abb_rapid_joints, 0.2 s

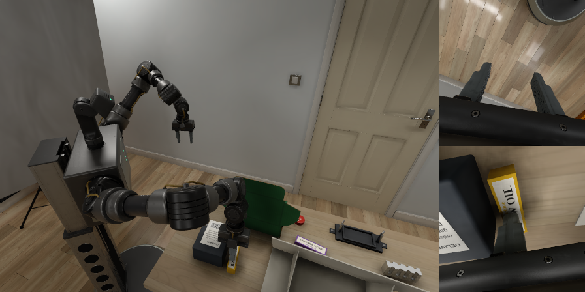R joints 126 43 -143 104 -74 17 -97, 468 -458 46, -14 -21 -97, 83 -55 0, 0. L joints 136 24 -113 118 -68 35 -114, 442 169 200, 0 0 -100, -90 44 0, 60. Torso joints 691. Base. Camera 263 -911 871, 28 79 -55, 94 -34 -1
T_ROB_R: MoveAbsJ [125.6,43.1,-142.9,104.2,-73.5,17.2,-96.6], vmax, fine, tool0;
T_ROB_R: g_MoveTo 0.0;
T_ROB_L: MoveAbsJ [135.9,24.1,-113.1,117.5,-67.7,35.3,-114.5], vmax, fine, tool0;
T_ROB_L: g_MoveTo 59.6;
Set_torso [691.1];
Set_base [0.0,0.0,0.0];

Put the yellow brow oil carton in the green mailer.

T_ROB_R: MoveAbsJ [125.3,43.3,-143.5,102.1,-73.4,17.2,-98.8], vmax, fine, tool0;
T_ROB_R: g_MoveTo 0.5;
T_ROB_L: MoveAbsJ [135.9,24.0,-113.2,117.4,-67.7,35.3,-114.5], vmax, fine, tool0;
Set_base [0.1,0.0,0.0];
